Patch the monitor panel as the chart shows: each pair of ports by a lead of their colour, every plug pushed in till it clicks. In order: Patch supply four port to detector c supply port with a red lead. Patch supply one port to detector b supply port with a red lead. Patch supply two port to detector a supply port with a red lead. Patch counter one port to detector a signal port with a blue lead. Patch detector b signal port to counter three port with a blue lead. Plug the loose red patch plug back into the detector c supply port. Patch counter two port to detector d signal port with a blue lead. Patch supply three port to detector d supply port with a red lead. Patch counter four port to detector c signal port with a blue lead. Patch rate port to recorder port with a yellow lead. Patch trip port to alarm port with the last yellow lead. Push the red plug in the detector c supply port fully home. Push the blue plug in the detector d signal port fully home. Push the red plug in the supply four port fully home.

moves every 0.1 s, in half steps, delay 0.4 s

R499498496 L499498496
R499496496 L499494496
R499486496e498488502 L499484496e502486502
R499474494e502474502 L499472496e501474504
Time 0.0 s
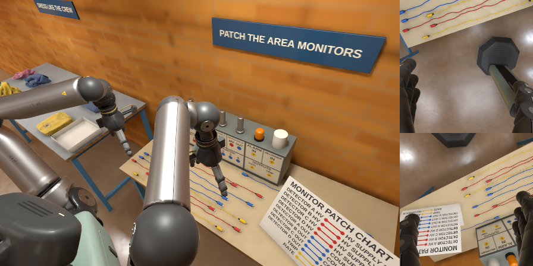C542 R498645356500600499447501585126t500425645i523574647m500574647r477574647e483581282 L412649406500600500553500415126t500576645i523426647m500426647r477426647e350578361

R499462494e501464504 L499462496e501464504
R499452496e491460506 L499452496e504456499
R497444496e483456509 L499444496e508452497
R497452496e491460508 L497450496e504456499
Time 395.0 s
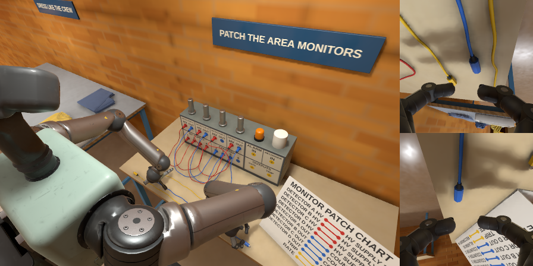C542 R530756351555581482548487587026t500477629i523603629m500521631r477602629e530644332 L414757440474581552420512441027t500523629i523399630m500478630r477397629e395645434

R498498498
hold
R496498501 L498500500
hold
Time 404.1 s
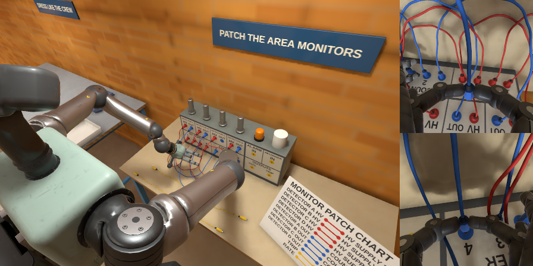C542 R528754450520583552416488552008t500483630i523577645m500509632r477577645e512644353 L463731456537582544419505558009t500517630i523412641m500491631r477423645e381621446

hold
hold
R501496496
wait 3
R502496502
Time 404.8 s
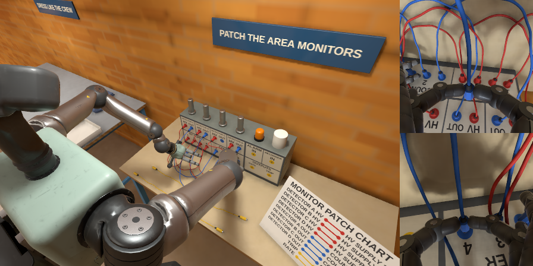C542 R528753451520583552416488552008t500483630i523577645m500509632r477577645e510644354 L463731456537582544419505558009t500517630i523412641m500491631r477423645e381621446

R505496507
R506496509500498500500
R508496509
R507496507t500512494m500482488
Rt500513492m500479485
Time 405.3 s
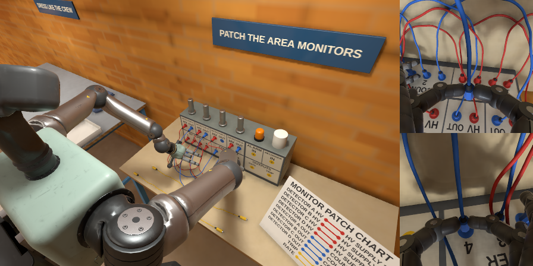C542 R529753451520583552416488552008t500483630i523577645m500509632r477577645e510644354 L463731456537582544419505558009t500517630i523412641m500491631r477423645e381621446

Rt500515491m500477483
Rt500516490m500475481
Rt500519488m500472477
R505492503 L500500498
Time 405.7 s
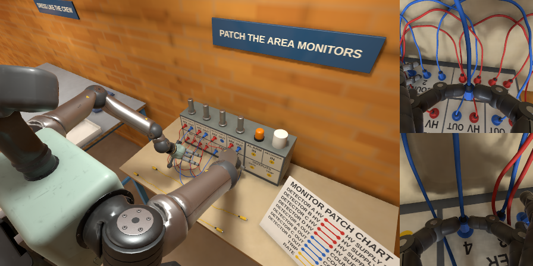C542 R530754452520583552415488552008t500483629i523577645m500509632r477577645e507646355 L463731455537582544419505558009t500517630i523412641m500491631r477423645e381621446

R505492505
hold
hold
R502494502t500518488r500501500
